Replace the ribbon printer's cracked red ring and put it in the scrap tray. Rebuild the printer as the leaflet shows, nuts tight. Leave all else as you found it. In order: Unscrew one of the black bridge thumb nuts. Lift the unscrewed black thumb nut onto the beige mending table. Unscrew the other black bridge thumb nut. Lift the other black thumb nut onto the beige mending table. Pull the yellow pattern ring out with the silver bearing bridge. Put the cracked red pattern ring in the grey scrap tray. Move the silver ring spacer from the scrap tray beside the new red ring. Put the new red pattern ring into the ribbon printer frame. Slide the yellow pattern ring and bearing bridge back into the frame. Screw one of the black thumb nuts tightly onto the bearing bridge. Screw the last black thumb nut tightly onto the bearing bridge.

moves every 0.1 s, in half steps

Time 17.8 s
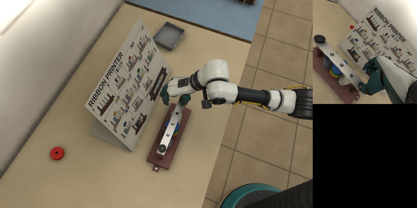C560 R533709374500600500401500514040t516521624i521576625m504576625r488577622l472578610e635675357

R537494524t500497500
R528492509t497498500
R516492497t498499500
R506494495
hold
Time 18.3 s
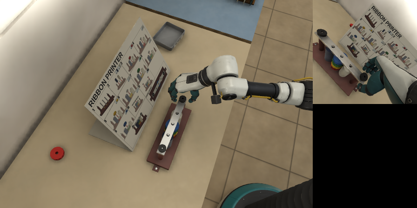C560 R539708377500600500401500514043t515518625i521576625m504576625r488577622l472578610e641675363

hold
hold
Rt500506500i500496500m500495500r500495500l500497500
hold
Rt500505500i500496500m500495500r500495500l500497500
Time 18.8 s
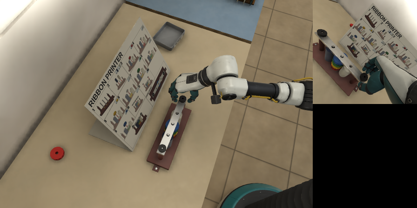C560 R539708377500600500401500514034t515522625i521572625m504571625r488572622l472576610e641674363

Rt500505500i500496500m500495500r500495500l500497500
Rt500504500i500496500m500495500r500495500l500497500
Rt500505500i500496500m500495500r500495500l500496500
Rt500505500i500496500m500495500r500495500l500496500
Rt500505500i500496500m500495500r500495500l500495500
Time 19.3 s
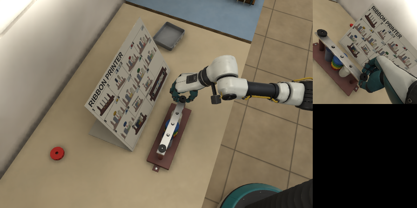C560 R539708377500600500401500514023t515528625i521566625m504565626r488565622l472570610e641674363

Rt500500499i500496501m500500499r500495500l500495500
Ri500496500m500501499r500495500l500494500
Rt500507498i500499499m500497499l500493499
Rt501516497i500496498m500495499
Rm500495499
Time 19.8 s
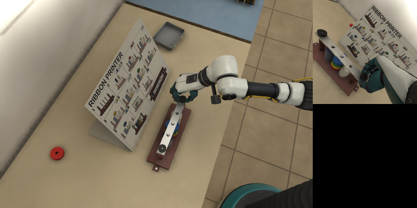C560 R539708377500600500401500514020t516529624i521564625m504565625r488559622l472561609e641674363

Rt501515496i500494498m500494498
R502488499t500516495i499493498m501493498
R502474496t500515496
R517470486
R545478466t499514496
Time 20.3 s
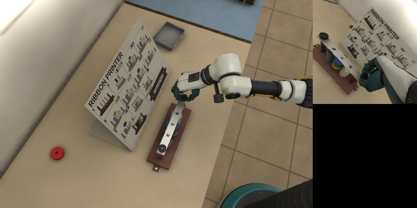C560 R541704375500600500401500514018t516532624i521563625m504566626r488559622l472561609e642674365

R572492449m500491497
R589498438t499514496i500493498
R587520439t500517495i500492498
R571552448t500519493i500491497m501490496
R548584464t500520493
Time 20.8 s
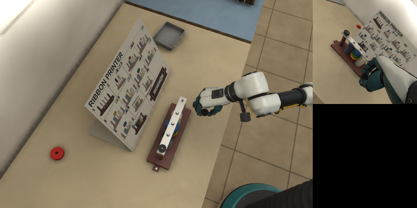C560 R560711362499600500401499514017t516532624i521563625m504565626r488559622l472561609e662676369

R520602481t500516495i499492498
R503602495t499513496i499494498m501491496
R499594498
R500574497t500515495i500493498m500490496
R500552497t500518494i500492498
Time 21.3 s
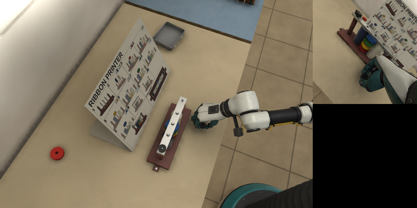C560 R562734361500600500401500514017t516531624i521563625m504565626r488559622l472561609e666685356

R502528499t500516495i500494499
R502510499t499513496m501491497
hold
hold
Rt500507498i500497499m500495498
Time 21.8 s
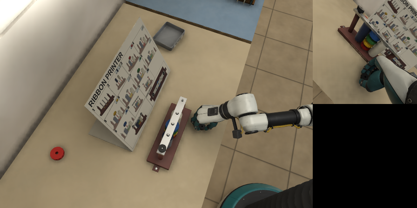C560 R562737361500600500401500514018t516531624i521563625m504565626r488559622l472561609e666686354

R499498498t501500500i500501500m499500500
Rt500498500i500502500m500502500r500502500l500502500
R500494497t500496500i500504500m500504500r500505500l500505500
R500476497t499489500i500511500m500510500r500512500l499514500
R498452494t499488500i500511500m500511500r500513500l499514501
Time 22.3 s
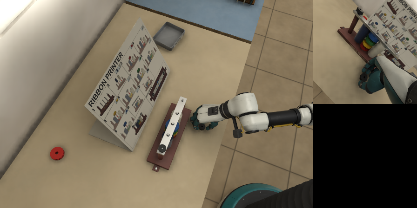C560 R562735361500600500401500514028t516526625i521568625m503570626r488564622l472567609e666686355

R486434473t500492500m501506500r500512500l501511500
R474428446t500497500l501505500
R462424428
R459424420
R457426419
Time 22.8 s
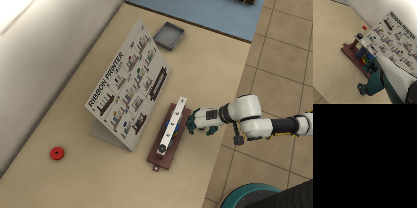C560 R554716346500600500401500514043t515518625i521576625m504576626r488576622l472578609e657689345

R456428417
R447430422
R436438434
R417452451
R401466470
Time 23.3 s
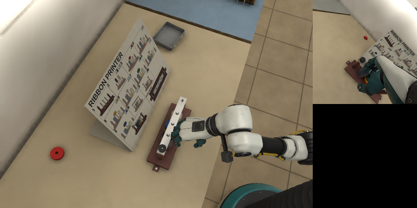C560 R540702331500600500401500514043t515518625i521576625m504576626r488576622l472578609e635688323

R399478487
R408488495
R430492500
R452492501
R476494499
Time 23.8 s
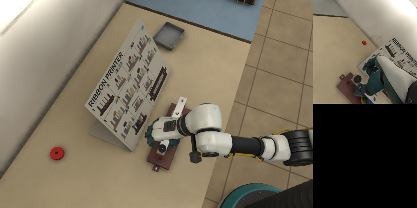C560 R518699329501600500401501513043t515518625i521576625m504576626r488576622l472578609e617676319

R492496499
hold
R502498499
hold
hold
hold
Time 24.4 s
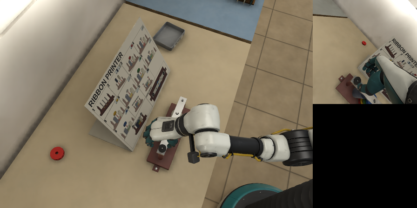C560 R517700329500600500401500514043t515518625i521576625m504576626r488576622l472578609e617676318

R505516496
R505534496
R505544496
R503536497
R500522497
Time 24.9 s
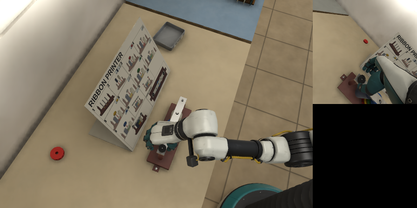C560 R517708329500600500401500514043t515518625i521576625m504576626r488576622l472578609e619677318

R493506503
R482496519
R475494536
R462494526
R451494503t499508499
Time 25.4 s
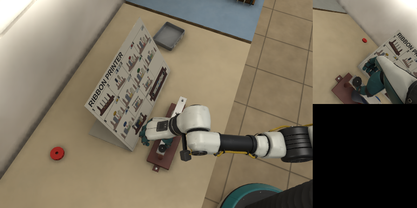C560 R513709334500600500401500514051t514510625i521576625m504576626r488576622l472578609e614673321

R460496470t501511499
R480496447t504511499
R513496443t506507500
R543496460t506500500
R553494498t501497501
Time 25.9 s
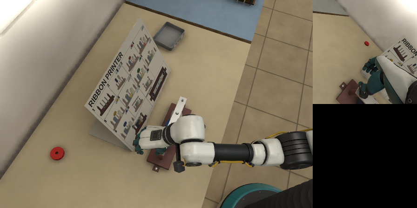C560 R510709325500600500401500513038t516523624i521576625m504576626r488576622l472578609e613673315

R541496528t499496501
R515498547t499496501
R489500553t495497500
R464498535t493501499
R450494505t494508499
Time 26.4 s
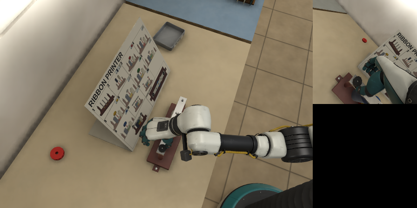C560 R513709334500600500401501514055t517506625i521576625m504576626r488576622l472578609e614674321

R458492470t495514499
R473490450t497524499
R503494443t507522499
R535496454t514513500
R552500491t510502501
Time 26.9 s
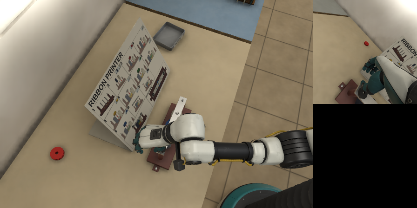C560 R510709326500600500401500513032t512529622i521576625m504576626r488576622l472578609e613672315

R546498525t506497502
R519498549t502493502
R490500554t497491502
R465500539t491491501
R454500519t486495501
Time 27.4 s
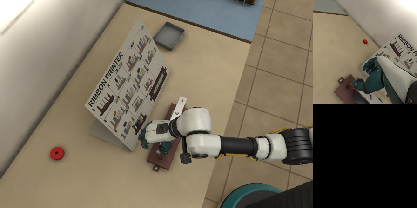C560 R513708331500600499401500514043t534518624i521576625m504576626r488576622l472578609e614673320

R462500492t481502501
R482500471t479507501
R514502463t481505500
R540498470t482504498
R552496497
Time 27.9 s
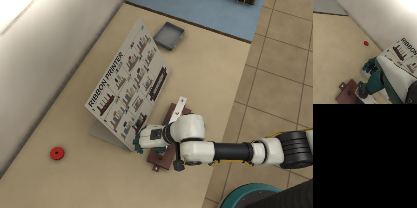C560 R510709326500600500401500514036t514525624i521576625m504576626r488576622l472578609e613673315

R546496525t489494499
R522498552t490490500
R493498562t487489500
R464496545t487498499
R448498506t500501500
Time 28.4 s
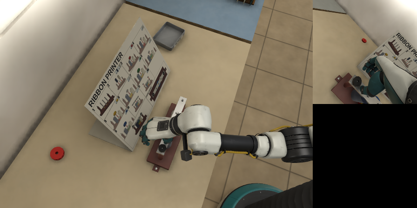C560 R513709334500600500401500514046t504515623i521576625m504576626r488576622l472578609e614673321

R461496467t509502501
R485494443t511503501
R518496446t509502501
R544498462t510498501
R552500501t506496501
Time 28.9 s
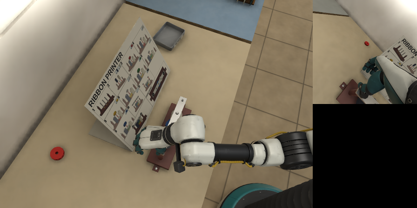C560 R510709325500600500401500513041t516520624i521576625m504576626r488576622l472578609e613673315

R544496526t502497500
R526496525t499499500
R510498512t496500500
Rt495501500
hold
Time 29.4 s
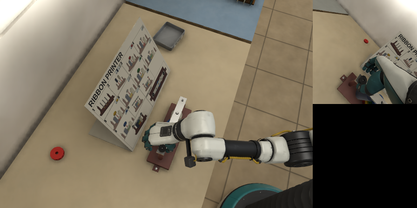C560 R516709329500600500401500514045t518516625i521576625m504576626r488576622l472578609e618677318

Rt496503499
R496496511t496504499
R487496531
R471496534
R454496517t499507499
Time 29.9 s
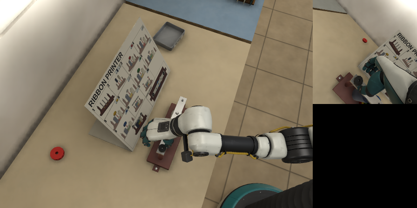C560 R513709334500600500401500514047t512514624i521576625m504576626r488576622l472578609e615674321

R455496482t501508499
R473496455t503505500
R502496445t503502501
R533496455t504499501
R549496484t503497501
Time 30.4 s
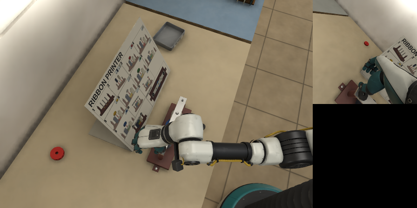C560 R509709326500600500401500513038t515523624i521576625m504576626r488576622l472578609e612672315

R549496517t501495500
R529498539t499496500
R503498552
R475498546t493498500
R454496522t493505499
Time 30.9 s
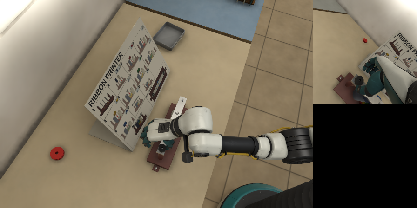C560 R515709332500600500401500514050t518511625i521576625m504576626r488576622l472578609e615674321

R452496485t496509499
R468496454t500510500
R497496443t503507500
R529496450t507503501
R551498477t507497501
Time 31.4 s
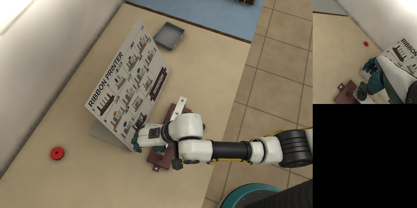C560 R509709326500600500401500513035t512526623i521576625m504576626r488576622l472578609e612671315

R551500512t505493501
R533500540t502491501
R503498554t498492501
R475496546t494496500
R452496521t492503500
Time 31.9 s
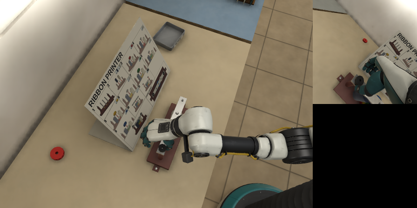C560 R514709333500600500401500514052t519509625i521576625m504576626r488576622l472578609e615674321

R453496487t494509500
R468496454t499511500
R496496441t504511500
R526496446t510507500
R548500474t510499501
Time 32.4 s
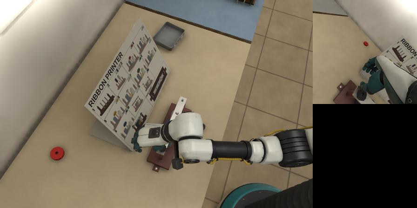C560 R508708326500600500401500513035t512526623i521576625m504576626r488576622l472578609e612671315

R553500511t506494501
R533498540t502494500
R503498554t498494500
R475498546t493496500
R454496522t491503500
